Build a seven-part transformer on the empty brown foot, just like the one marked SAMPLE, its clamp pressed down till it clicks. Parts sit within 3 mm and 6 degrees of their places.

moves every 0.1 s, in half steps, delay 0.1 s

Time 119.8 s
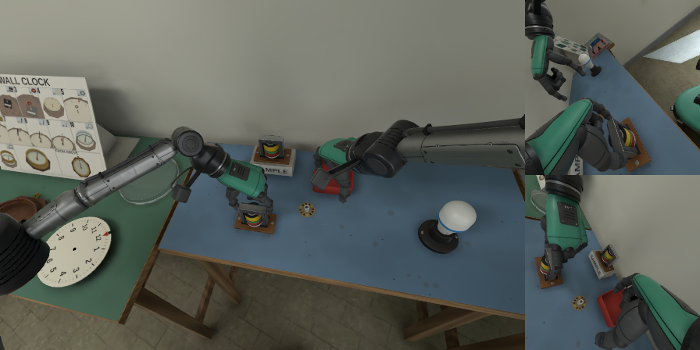C552 R524622336500600500458500591053t515500624i515593625m506544574r490540566l479539559e562519255 L481634332501600499402501519040t515492624i515417625m507457564r490459557l479459552e392587289

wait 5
L501498498
L501500498t500488499i500511499r500499500
Lt500496500i500504500
Lt500501500i500499500r500501500
Lt500501500i500498500r500501500
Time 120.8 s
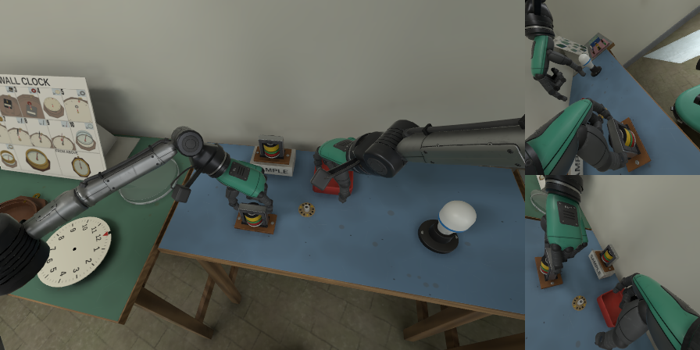C552 R524622336500600500458500591053t515500624i515593625m506544574r490540566l479539559e562518255 L481634332501600499402501519041t515493624i515417626m507456563r490457556l478458551e392587289

Lt500501500i500498500
Lt500502500i500497500
Lt500505500i500494500m500500502r500500501l500501501
Lt500507500i500492500m500501506r500501502
Lt500504500r500501506l500502505
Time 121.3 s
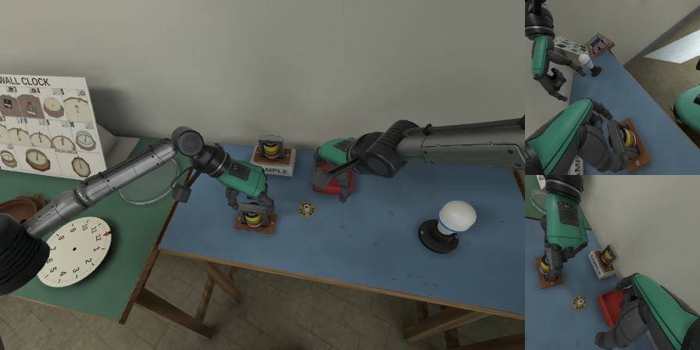C552 R524622336500600500458500591053t515500624i515593625m506544574r490540566l479539559e562519255 L481634332501600499402501519047t515496624i515413626m507456563r490459556l478459551e392587289

Lm500500506r500501505l500501504
Lm500500506l501502504
Lr500500502l501501503
Lm500500503r500500502
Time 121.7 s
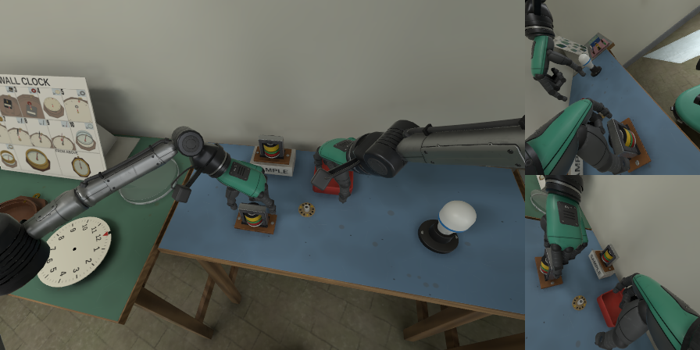C552 R524622336500600500458500591053t515500624i515593625m506544574r490540566l479539559e562519255 L481634332501600499402501519053t515500624i515407626m507457572r490460562l478461556e392587289

Lr500500502
L500498500m500500501r500500502l500500502
L500488500r500500502e499488502
L496476499500498500500e493482503
L478464499502486501500
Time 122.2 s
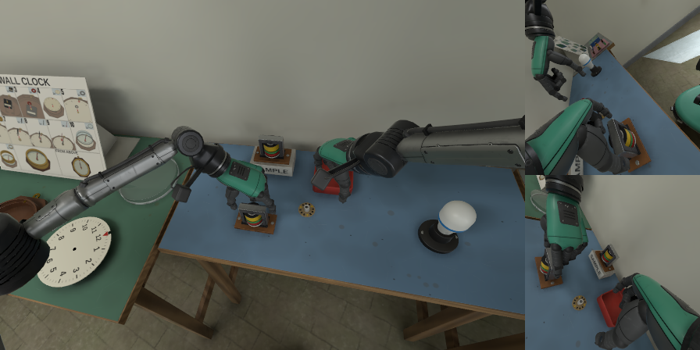C552 R524622336500600500458500591053t515500624i515593625m506544574r490540566l479539559e562518255 L481633332501600499402501519053t515500624i515407626m507457574r490460565l479462559e392586289

L458460497502472501500
L426462497500450500500
L409472494500434500500
L401480494500424500500e389466446
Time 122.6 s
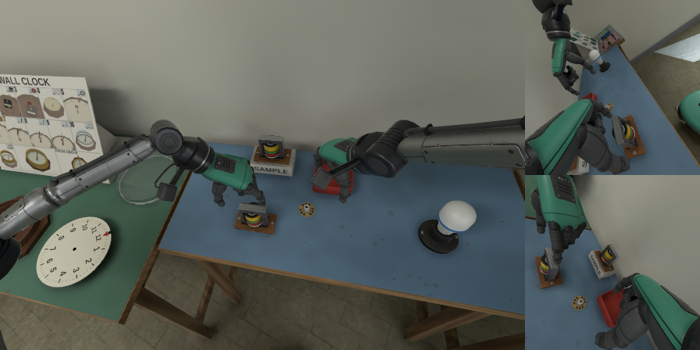C552 R524622336500600500458500591053t515500624i515593625m506544574r490540566l479539559e562519255 L473626332500600500400500500053t515500624i515407626m507457574r490460566l479462559e381582286

L407484493500422500500
L411488494497420500500
L411490494497422500500
L409488494499422502500
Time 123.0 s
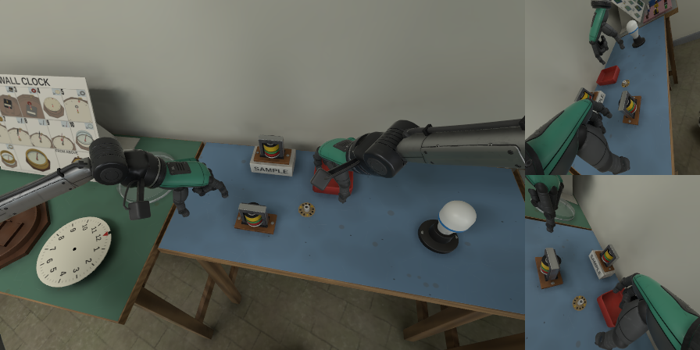C552 R524622336500600500458500591053t515500624i515593625m506544574r490540566l479539559e563519255 L454623331501600500415501448053t515500624i515407626m507457574r490460566l479462559e360576275

L406488495499422502500
L405488496499428502500
L409488497500436503500
L433492497500456503500
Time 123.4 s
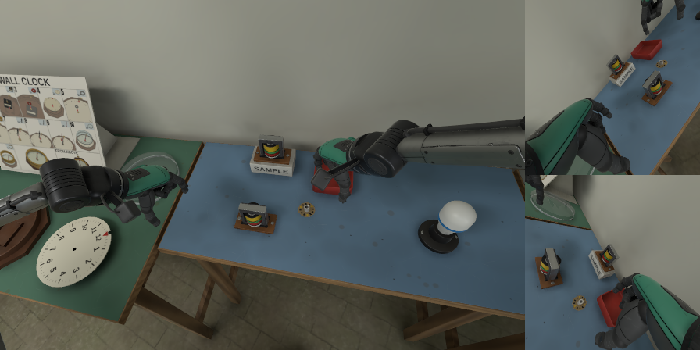C552 R524622336500600500458500591053t515500624i515593625m506544574r490540566l479539559e563519255 L435621329501600500453501412053t515500624i515407626m507457574r490460566l479462559e350574263

L461496497499476502500e488490482
L484498498
L494498501499498502500
hold
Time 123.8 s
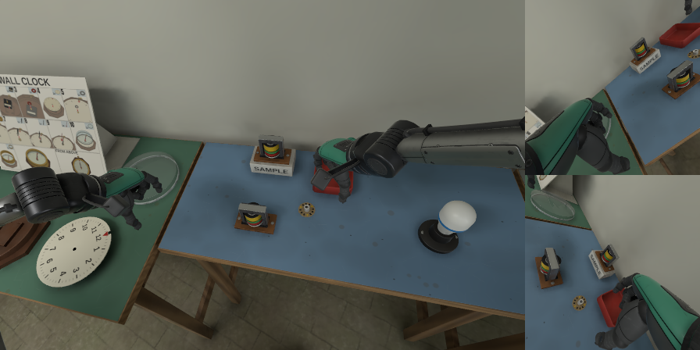C552 R524622336500600500458500591053t515500624i515593625m506544574r490540566l479539559e563519255 L425619329501600501473501404053t515500624i515407626m507457574r490460566l479462559e346572258

hold
hold
hold
hold
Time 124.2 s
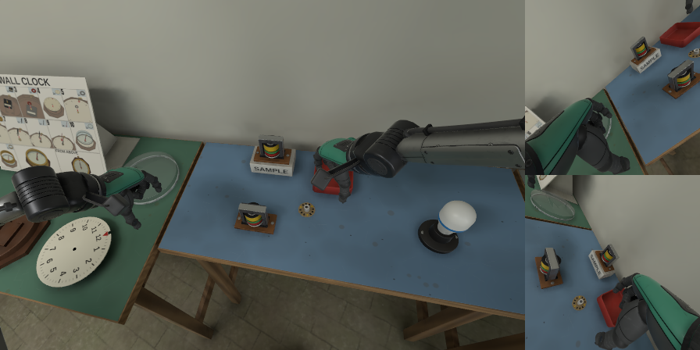C552 R524622336500600500458500591053t515500624i515593625m506544574r490540566l479539559e563519255 L425619329500600500473500404053t515500624i515407626m507457574r490460566l479462559e346572258

hold
hold
hold
hold
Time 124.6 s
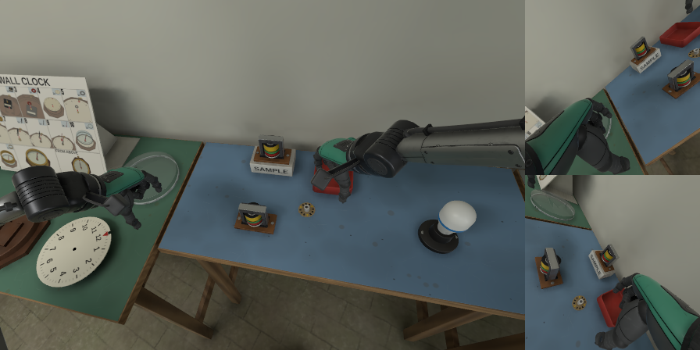C552 R524622336500600500458500591053t515500624i515593625m506544574r490540566l479539559e563519255 L425619329500600500473500404053t515500624i515407626m507457574r490460566l479462559e346572258

done
